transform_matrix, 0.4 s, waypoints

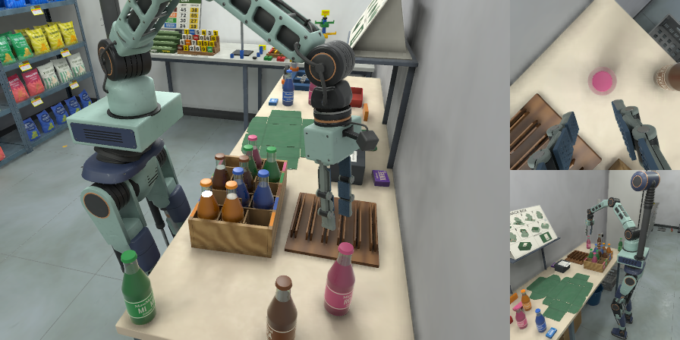R 627 -277 226, 16 -9 -98, -49 -87 0, 45. Base. Camera 617 -853 655, -22 83 -52, 97 26 0
matrix: 0.857 -0.491 0.156 0.627 -0.483 -0.871 -0.089 -0.277 0.180 0.001 -0.984 0.226; gripper: 0.045
base: 0.000 0.000 0.000

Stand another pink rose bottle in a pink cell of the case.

matrix: 0.849 -0.498 0.176 0.653 -0.488 -0.867 -0.103 -0.311 0.204 0.001 -0.979 0.218
